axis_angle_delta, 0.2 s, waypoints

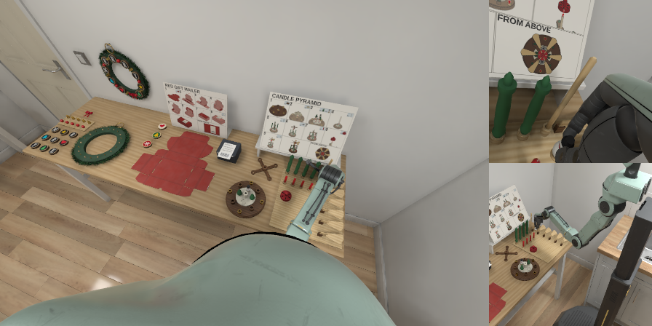R 694 -193 120, 12 13 -98, 78 -62 1, 3, tips 20 40 149, 21 72 150, 9 54 76, -14 50 68. Base. Camera 101 22 936, 57 18 -80, 30 -95 0

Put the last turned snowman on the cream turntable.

position: -3.7 2.5 2.2; rotation: 0.16 0.05 -0.99 3.0; gripper: 0.0; thumb: 0.1 1.0 -0.3; index: 0.2 -1.0 -0.3; middle: 0.0 0.0 0.0; ring: 0.1 0.2 -0.1
